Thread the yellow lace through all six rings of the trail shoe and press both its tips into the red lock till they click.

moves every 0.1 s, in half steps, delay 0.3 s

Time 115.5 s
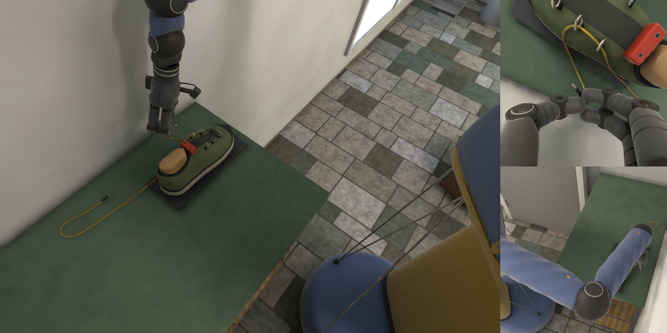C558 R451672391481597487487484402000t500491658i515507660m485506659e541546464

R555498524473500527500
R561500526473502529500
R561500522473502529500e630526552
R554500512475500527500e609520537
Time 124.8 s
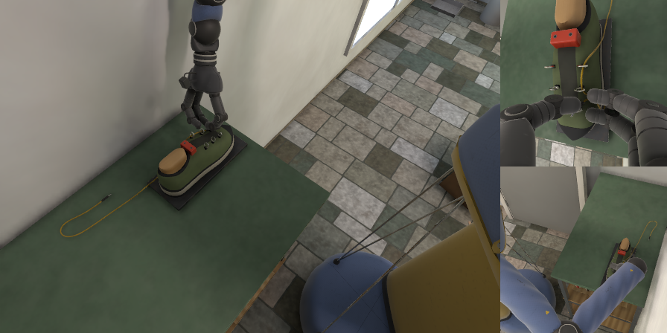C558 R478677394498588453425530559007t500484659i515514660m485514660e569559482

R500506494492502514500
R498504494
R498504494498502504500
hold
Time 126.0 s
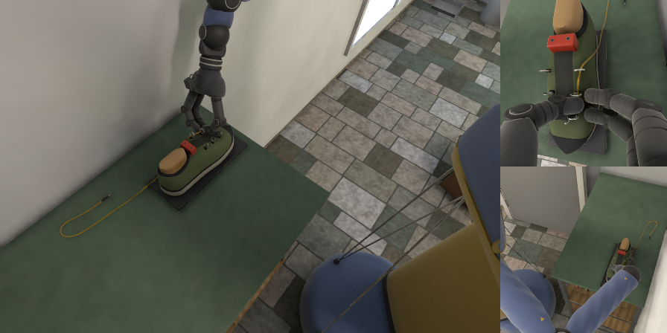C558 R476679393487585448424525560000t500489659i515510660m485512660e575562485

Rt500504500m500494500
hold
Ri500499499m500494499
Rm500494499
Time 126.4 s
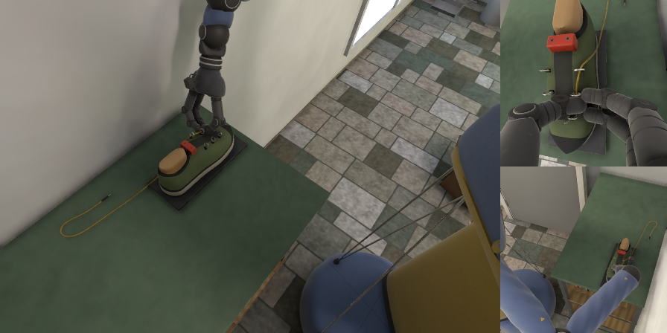C558 R476679393487585448424525560000t500493659i515505661m485511661e575562485

Rm500493499
hold
hold
Rm500493499
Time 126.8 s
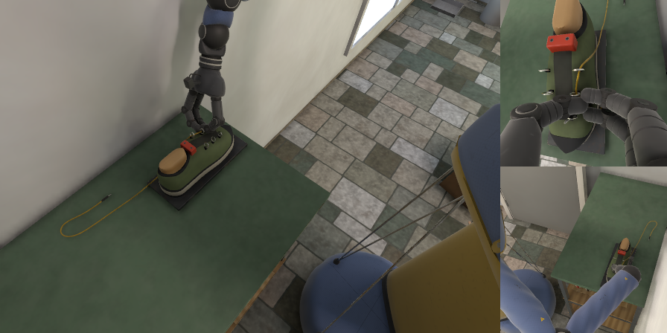C558 R475679393487585448424525560000t500495659i515505661m485510661e575562485

Rt500503498i500496498m500496498
Rt500506495i500494496m500493496
Rt500509494i500492495m500491495
hold
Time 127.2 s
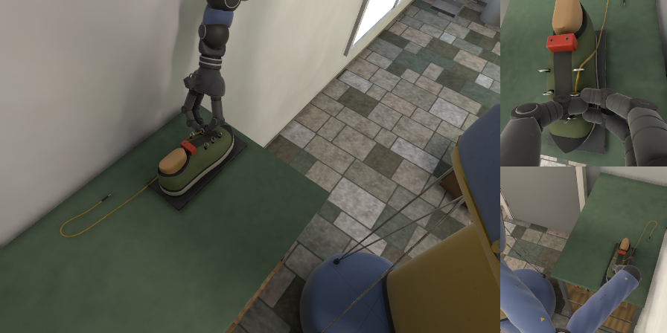C558 R475679393487585448424525560000t500495659i515505661m485509661e575562485

hold
hold
hold
R506498494
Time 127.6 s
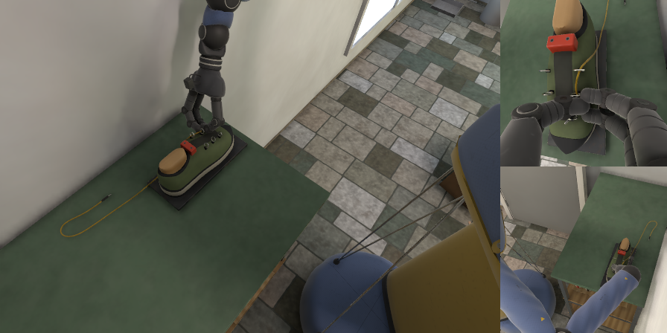C558 R475679393487585448424525560000t500497657i515505660m485508659e575562485

R506496494
R506494496
hold
R504492496
R504492496
hold
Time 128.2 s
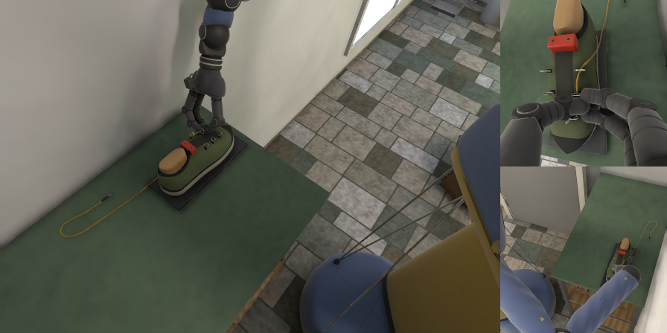C558 R476679393487584448424525560000t500497658i515505660m485507660e576562486

hold
hold
Rt500505496i500493496m500495497
Rt500501499i500496498m500498499
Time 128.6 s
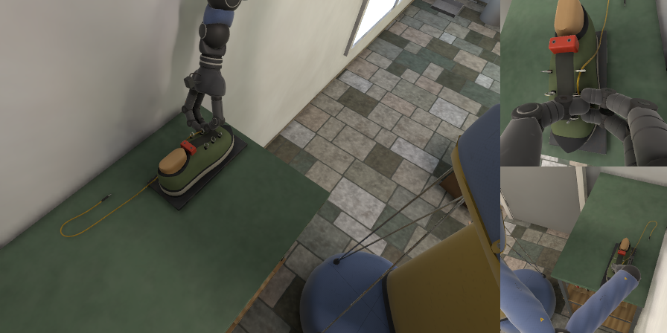C558 R476678393487584448424525560000t500496658i515506661m485507660e576562486

Rt500499500i500498499m500500499
Rt500499500m500500499
hold
Rm500499500
Ri500498499
Rt500499500
Rt500499499i500498498
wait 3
Ri500498499
hold
Rt500501500
Rm500499499
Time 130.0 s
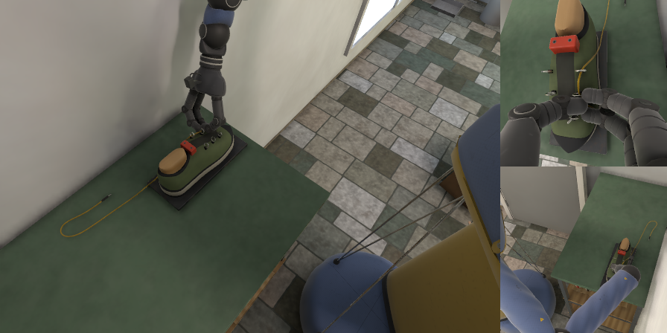C558 R476678393487584448424525560000t500494657i515507661m485507660e576562486

hold
Ri500497499
Rm500499500
Ri500497498
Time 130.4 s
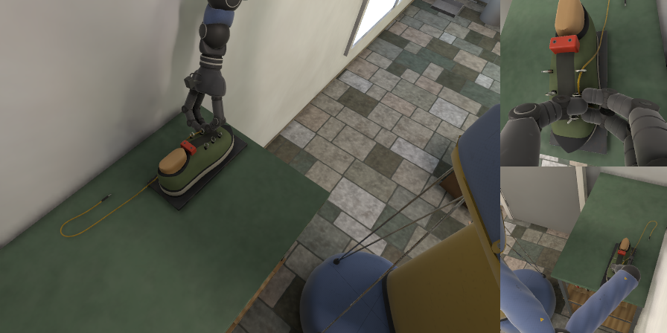C558 R476678393487584448424525560000t500494658i515507661m485507660e576562486

hold
hold
Rt500501500
hold
hold
Ri500496498
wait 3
R502492500
R502488502
R502486502
R502488502
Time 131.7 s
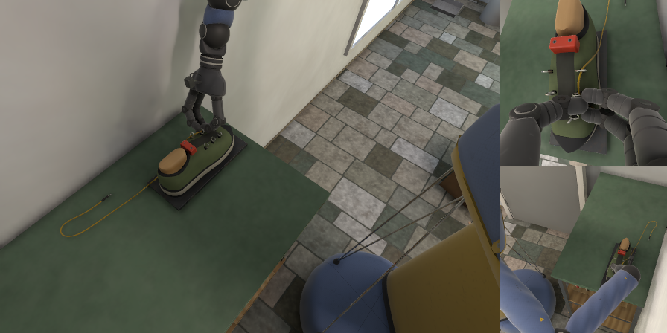C558 R476678393487584448424525560000t500495658i515507661m485507660e576562486

R504486502502496506500
R506484502504490512500t500497500i500501499m500499500
R508484502503486518500m500499500
R510484502505482522500
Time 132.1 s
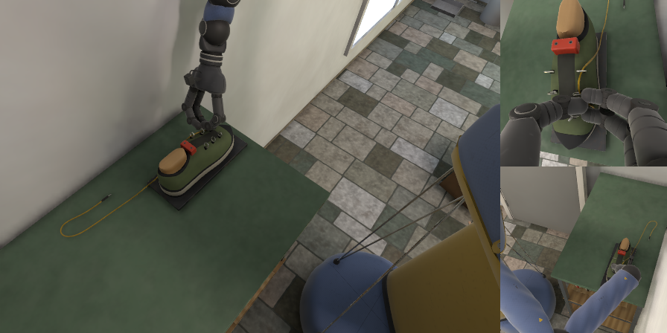C558 R476676394487584448424525560000t500495658i515506661m485507660e577561486

R516488503509478528500t500499500
R522494501511474532500t500501500i500499500e538492515
R524498499511476530500t500502499i500498499m500499499e540490515
R524498497509480528500t500506497i500495497m500496497
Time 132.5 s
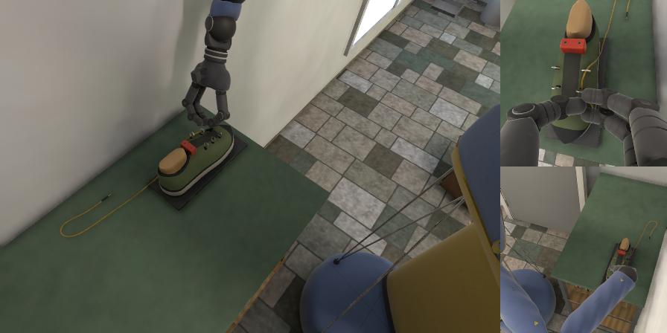C558 R477673395482584449416513552000t500492658i515507660m485506660e582560488

R524500497509480526500t500502499i500498499m500499499
R524500497511478528500t500500501i500499500m500501500
R518502495515474534500t500499501
R512504494515472536500
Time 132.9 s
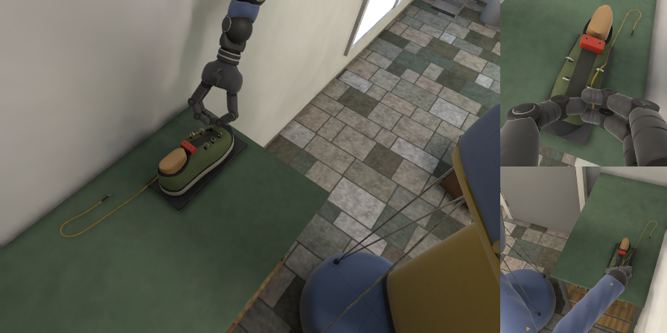C558 R481673395472583452407489536000t500493657i515506659m485506659e590558491

R508502494509482522500m500499500
Rm500499500
R500498498500500502500t500501500
hold
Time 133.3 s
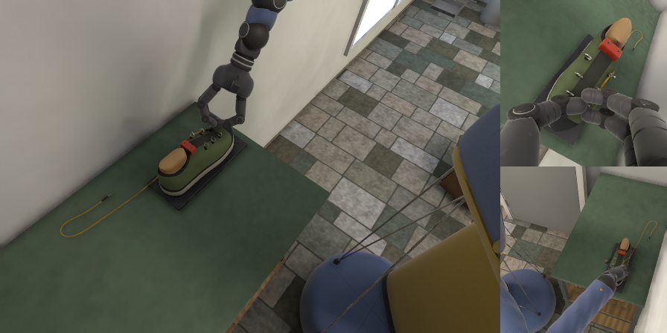C558 R485674394461580454408464515000t500493658i515506660m485507660e597559493

hold
hold
R504496498i500499500
hold
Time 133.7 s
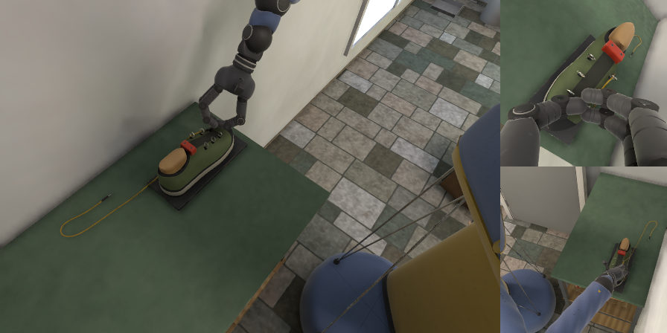C558 R485675394460579454409461513000t500493658i515506660m485507660e598559494

hold
hold
hold
hold
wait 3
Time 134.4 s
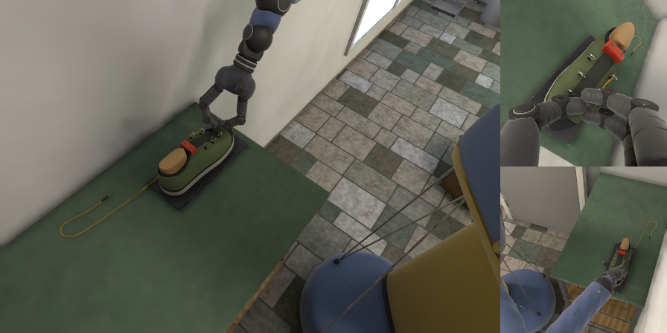C558 R485674394459579454409461513000t500493658i515506660m485507660e598559494

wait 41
R500496498500502498500
R498494502502512490500t500499500i500501499m500501500
R496494506505524480500t500495500i500505499m500505500
R494494510505536470500t500491500i500509500m500508500
R492496510507542464500t500491500i500509500m500508500
R490498510507540466500e437490480
R488500510509538472500e437488478
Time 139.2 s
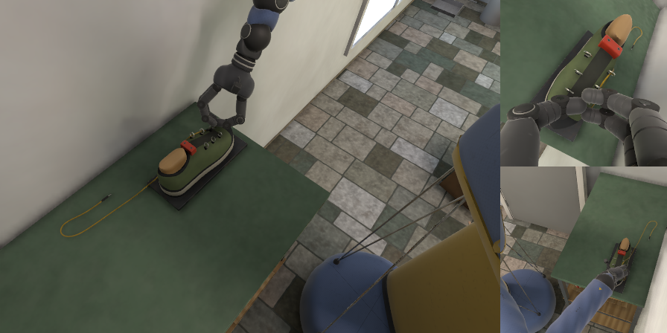C558 R484674395461582458408467521000t500492658i515507660m485508660e595559493

R490504512509534476500
R492504508509528480500
R496502504506516488500
hold
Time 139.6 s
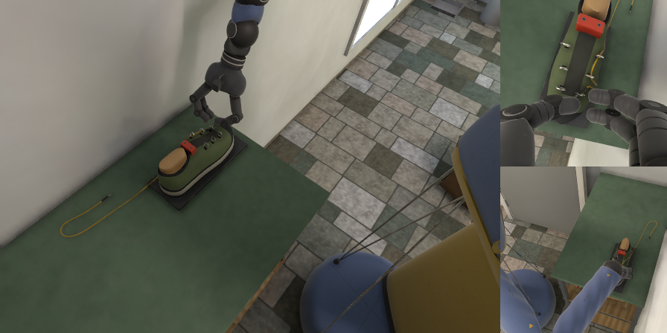C558 R482675399471592472413487547010t500483658i515516660m485516660e583557489

hold
hold
R502498496
hold
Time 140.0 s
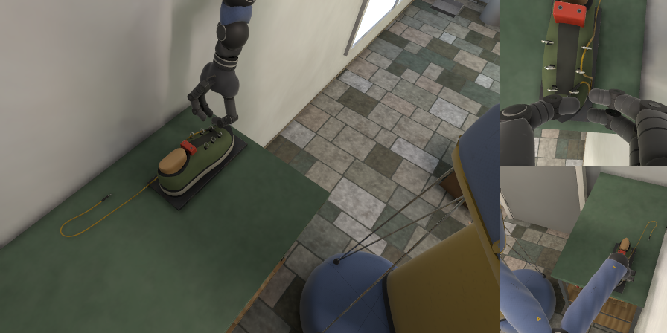C558 R481676400477595479419493558010t500483658i515516660m485516660e577557487

R502500496
hold
hold
hold
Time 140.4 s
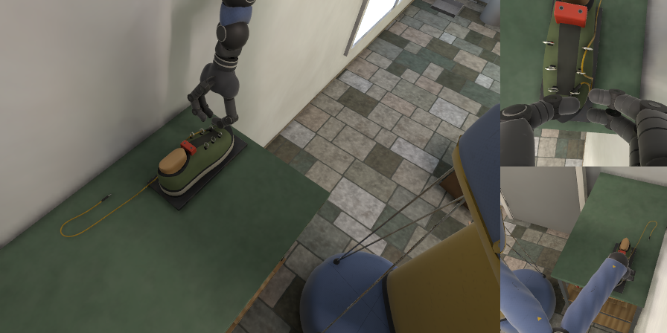C558 R481676400477595479419493558010t500483658i515516660m485516660e576557486

R500498498
R498500496
R498502498
R500502500
R500502500
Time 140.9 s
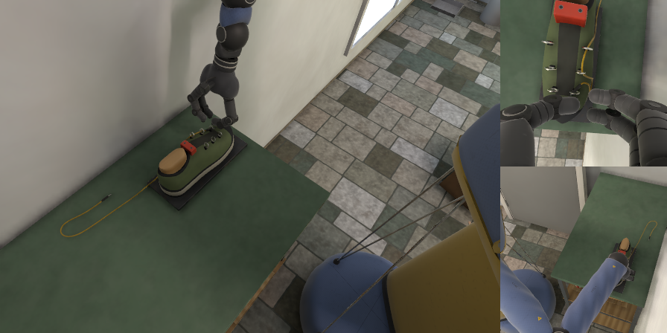C558 R481676400477595479419493558010t500483658i515516660m485516660e576557486

R500502500
R500502500
R500502500
R500502500
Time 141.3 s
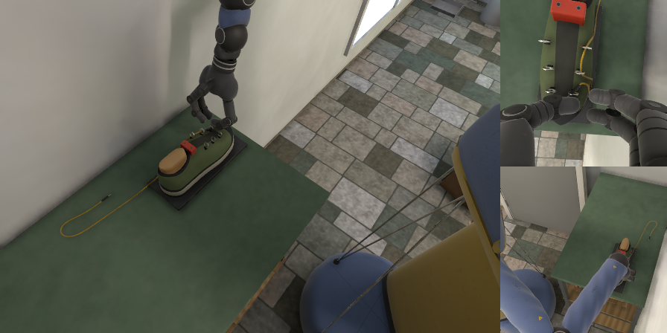C558 R480677400477595479419493558010t500483658i515516660m485516660e576558486

R498500500
R498500500
R500500500
R500500500
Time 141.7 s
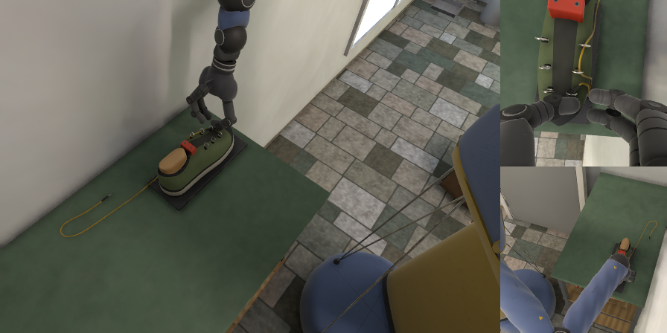C558 R480679401477595479419493558010t500483658i515516660m485516660e575558486

hold
hold
hold
hold
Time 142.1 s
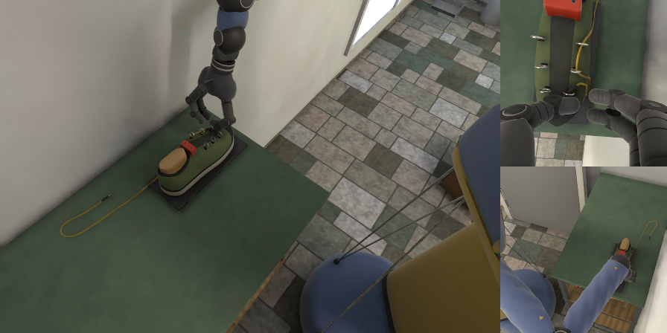C558 R479679401477595479419493558010t500483658i515516660m485516660e575559486

hold
R502494498
hold
hold
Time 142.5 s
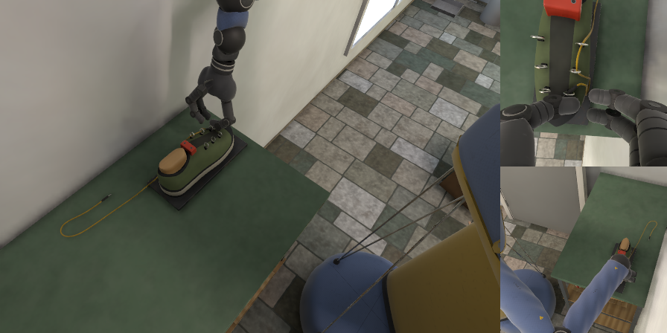C558 R479679401477595479419493558010t500483658i515516660m485516660e575559486

hold
hold
hold
hold
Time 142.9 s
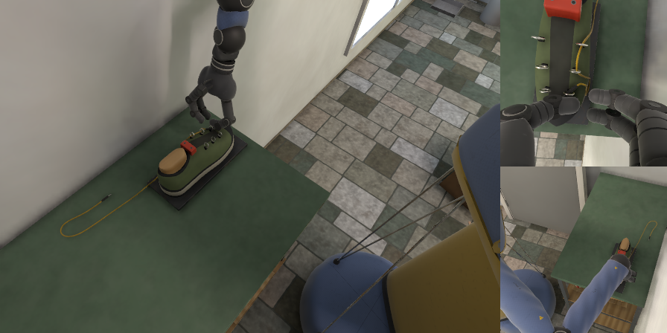C558 R479679401477595479419493558010t500483658i515516660m485516660e575559486

hold
hold
hold
hold
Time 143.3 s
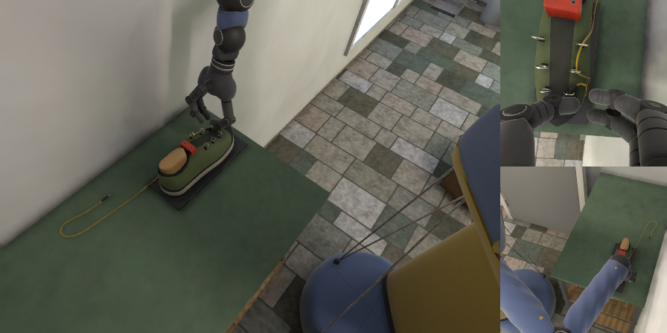C558 R479679401477595479419493558010t500483658i515516660m485516660e575559486

R504492498
R506488498
R504488498
R504488498500498502500
R504486500500486504500
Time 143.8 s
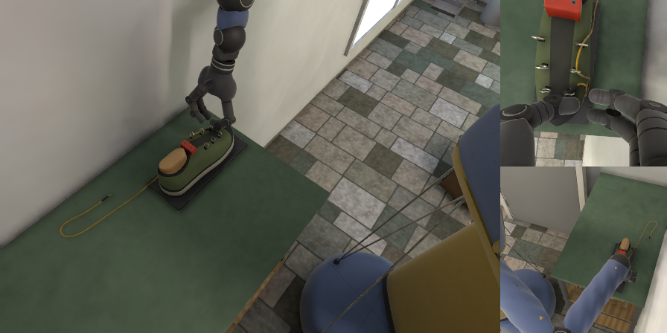C558 R479679401477595479419493558010t500483658i515516660m485516660e575558486

R506484502500472510500
R506484502501454516500
R508486500501440522500e536492515
R506488498501432528500
